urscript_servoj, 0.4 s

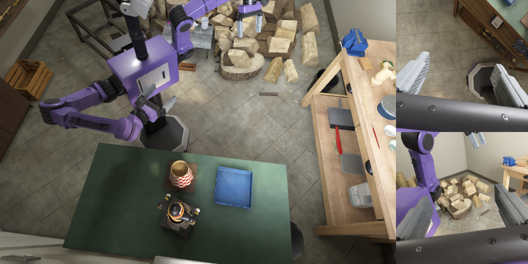R joints 152 54 49 102 51 -83 120, 386 -88 569, -29 95 -7, 95 30 3, 94. L joints 163 -19 -80 91 94 -130 145, 330 457 561, 42 -14 -90, -23 -97 4, 94. Torso joints 758. Base. Camera 867 -316 1277, -33 29 -90, 62 78 3
servoj([2.6463, 0.9432, 0.8523, 1.7866, 0.8947, -1.4542, 2.1031]) # right
rq_move(0) # right
servoj([2.8487, -0.3275, -1.3909, 1.5959, 1.6379, -2.2653, 2.5370]) # left
rq_move(0) # left
set_torso([0.758])
set_base([0.000, 0.000, 0.0000])

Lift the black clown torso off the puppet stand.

servoj([2.6582, 0.9519, 0.8519, 1.8003, 0.8905, -1.4479, 2.1051]) # right
servoj([2.8556, -0.3297, -1.3955, 1.6018, 1.6353, -2.2699, 2.5335]) # left
set_base([0.094, 0.000, -0.0008])
